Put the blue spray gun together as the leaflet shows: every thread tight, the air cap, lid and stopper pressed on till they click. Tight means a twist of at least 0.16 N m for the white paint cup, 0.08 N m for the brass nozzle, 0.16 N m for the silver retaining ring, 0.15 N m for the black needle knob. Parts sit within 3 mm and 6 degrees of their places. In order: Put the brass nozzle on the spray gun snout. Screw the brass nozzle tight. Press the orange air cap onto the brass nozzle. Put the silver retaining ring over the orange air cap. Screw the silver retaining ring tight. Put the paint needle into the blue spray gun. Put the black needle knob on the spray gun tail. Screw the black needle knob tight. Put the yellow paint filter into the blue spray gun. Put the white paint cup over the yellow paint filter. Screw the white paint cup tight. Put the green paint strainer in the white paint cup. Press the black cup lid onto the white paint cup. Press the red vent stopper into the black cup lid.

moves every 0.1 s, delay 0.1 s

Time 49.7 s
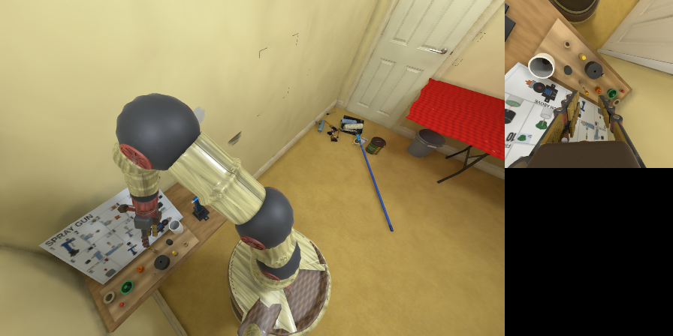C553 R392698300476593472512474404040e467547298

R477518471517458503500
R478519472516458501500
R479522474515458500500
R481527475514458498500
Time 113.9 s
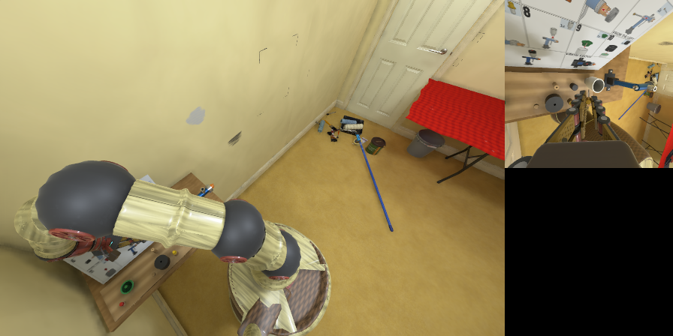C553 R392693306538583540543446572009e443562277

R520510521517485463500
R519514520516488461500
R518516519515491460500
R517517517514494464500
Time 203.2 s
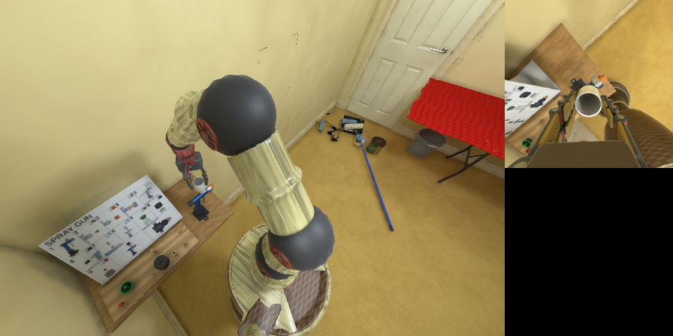C553 R438678357500600499599500510050e495542299

R501499499500556500500
R501499499500556500500
R501499499500556500500
R502499499500556500500
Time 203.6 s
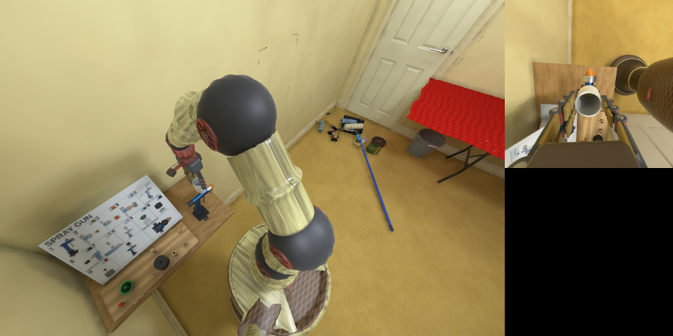C553 R438678357500600499574500433050e495542299

R502499499500556500500
R502499499499556500500
R502499499499556500500
R502499499499550500500e498504501
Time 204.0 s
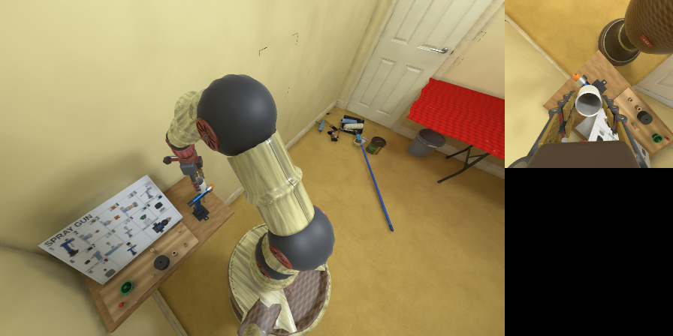C553 R439678357500600499500499400051e495542299

R501499499500537500500
R501499499501524500500
R500498499500516500500
R501498499500512500500
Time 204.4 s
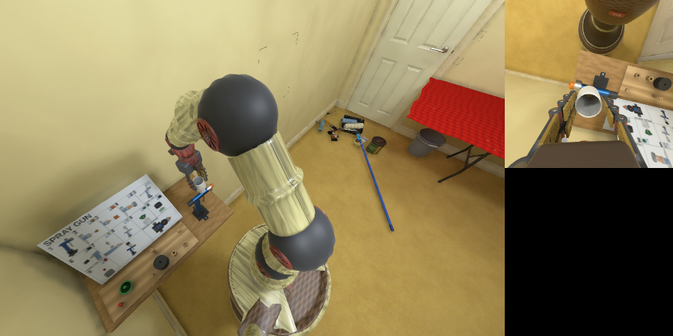C553 R438677357500600500454500411051e495542299

R502498499499508500500
R502498499499505500500
R502498499500504500500
R502498498500503500500
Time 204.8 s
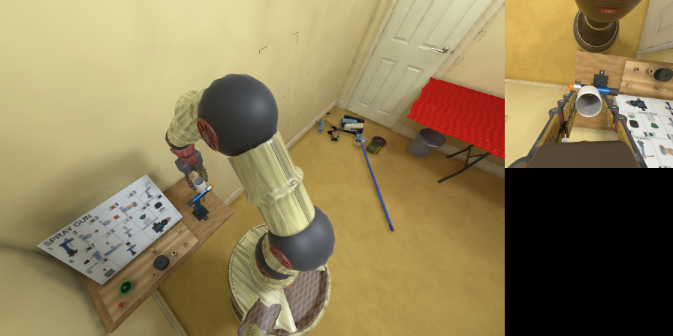C553 R438677357500600499445499416050e495542298

hold
hold
R502498498499501499513
hold
hold
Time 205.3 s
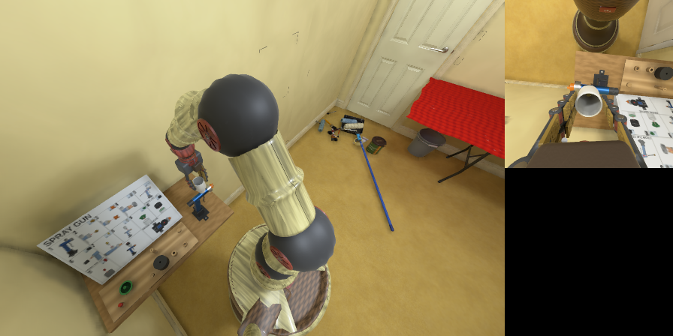C553 R438677357500600500444500417050e495542298

hold
R501498500500501500500
R500499501
hold
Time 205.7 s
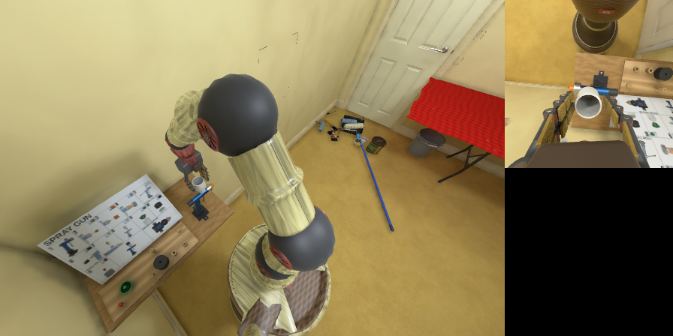C553 R438677357500600499443500418063e495542299

hold
hold
hold
hold
R501493500
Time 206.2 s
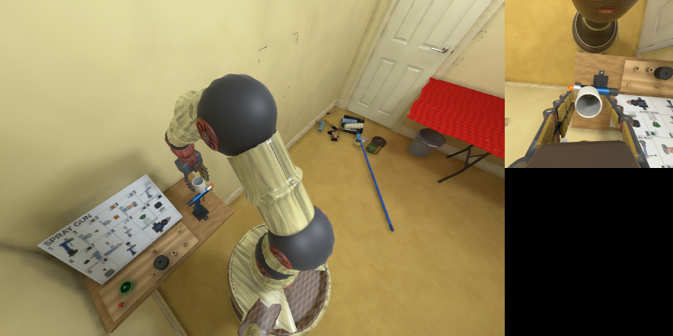C553 R438677357500600499443500418063e495542299

R501486500
R500477498500498500500
R497472494500495500500
R488477483500487500500
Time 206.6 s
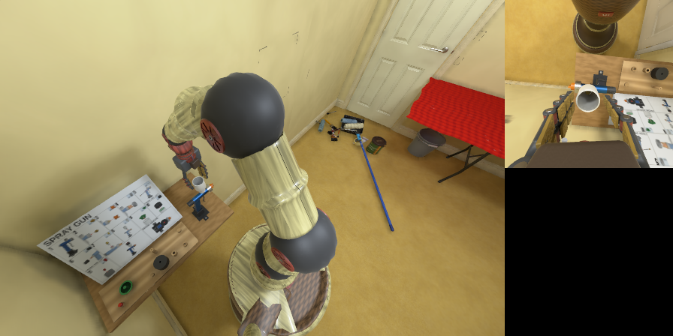C553 R438670357500600499445500417063e497540296

R479488471500477500500
R471500461500468500500
R466508455500462501500
R466513452499461501500
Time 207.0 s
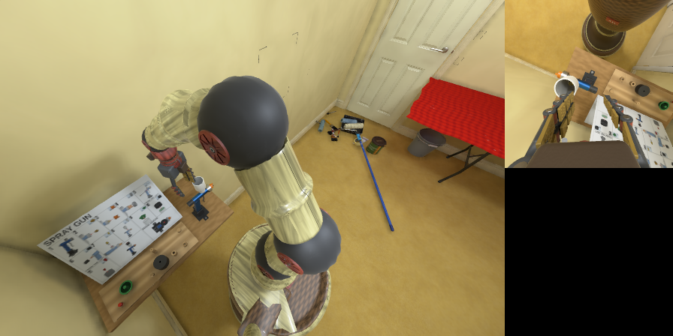C553 R427667344501600500480500402063e497539292

R466515452499461501500
R466516454499462501500
R467517454499462501500
R468518454499462501500
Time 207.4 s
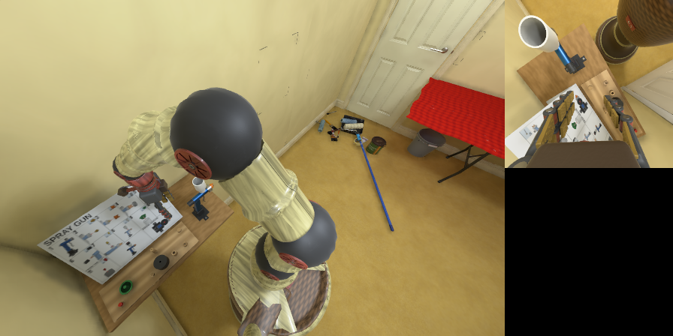C553 R412674323501600500538500408063e490541289

R468519454499463501500
R467520455499464501500
R467521455499464501500
R468522455499464501500
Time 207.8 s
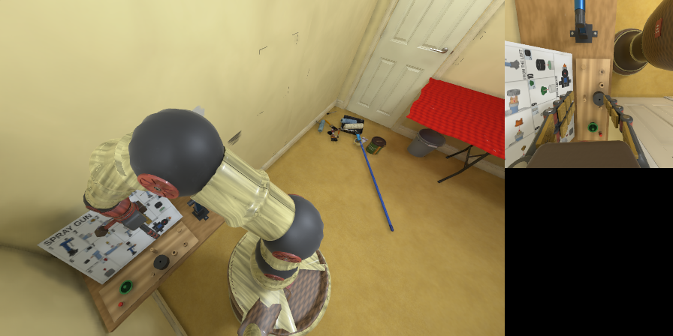C553 R398683303501600501582499442063e477545286

R468523456499465501500
R469524457499465501500
R469526457499466501500
R470528458499467502500
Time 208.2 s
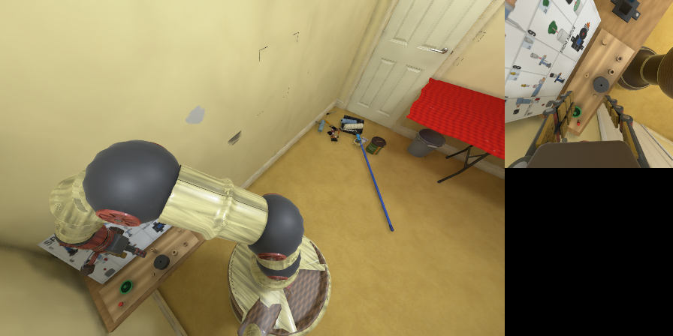C553 R383694284501600501600499492063e463553280

R471531460499468502500
R474536463499468501500
R477540468500470501500
R483537477500476501500
